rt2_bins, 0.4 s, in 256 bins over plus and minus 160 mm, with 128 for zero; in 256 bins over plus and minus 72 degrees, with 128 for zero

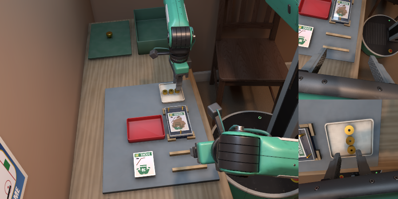R 489 30 868, 4 0 -100, 2 -100 0, 32. L 489 425 986, -3 -61 -79, -100 6 -1, 90. Camera 680 830 1603, -7 -71 -70, -99 15 -6

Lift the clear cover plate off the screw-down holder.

0 136 153 134 128 114 163 57 128 128 128 128 128 128 46
